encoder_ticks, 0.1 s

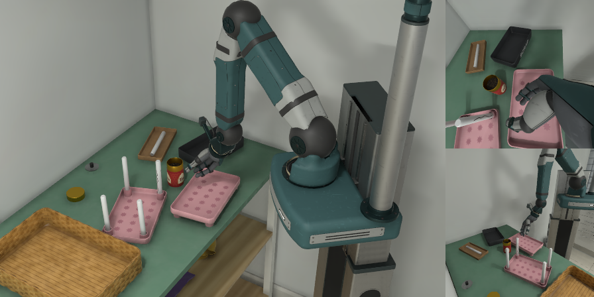R joints 58 43 136 -28 102, 316 -351 128, 76 -11 -64, -58 -54 -60, 41, tips 15 19 125, 21 74 125, 4 74 125. Torso joints 769. Base. Camera 495 1220 1289, -14 -81 -56, -99 17 0
2706,2535,3600,1726,3206,41,15,19,125,21,74,125,4,74,125,769,0,0,2048

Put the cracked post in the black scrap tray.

2687,2579,3592,1551,3035,41,15,19,125,21,74,125,4,75,125,769,0,0,2048
